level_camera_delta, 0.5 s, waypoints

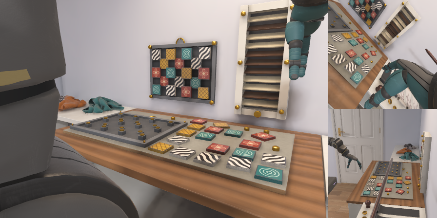R 222 17 369, 0 100 0, 53 0 85, 81, tips 13 -10 103, 18 89 104, 3 90 105. Base. Camera 270, 0 21 98, 100 1 0

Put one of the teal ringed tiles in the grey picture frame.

R499501503500500500500 B572579496
